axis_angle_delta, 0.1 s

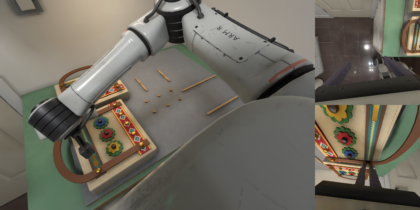R 532 -49 86, 67 -9 -74, 16 99 2, 13. L 379 300 248, 0 0 -100, 0 -100 0, 128. Base. Head -41 48. Camera 127 -52 490, 50 -44 -74, -66 -75 0

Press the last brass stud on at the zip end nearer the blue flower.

right position: -0.1 -0.1 -1.5; rotation: 0.07 0.99 0.10 1.1; gripper: 0.0
left position: 0.2 0.0 -0.1; rotation: -0.02 1.00 0.06 0.1
base: 0.0 0.0 0.0
head: 0.1 0.0
